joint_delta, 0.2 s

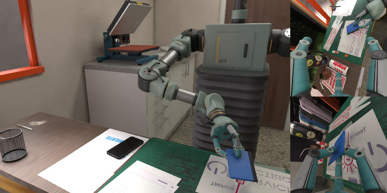R joints 69 18 -107 110 11 -75 -64, 543 86 67, 78 50 -38, -32 -20 -93, 2, tips 0 -14 145, 5 4 141, -6 4 141. L joints 51 72 -29 120 -113 81 -123, 495 303 277, 56 -48 -68, -74 -65 -15, 142, tips 0 82 147, 71 -41 147, -71 -41 147. Torso joints 312. Camera 1179 103 460, -84 -44 -32, -46 89 -2

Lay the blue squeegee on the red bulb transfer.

R506479481475515524498498t500515492i486491490m513492491 L501499500500500501500500
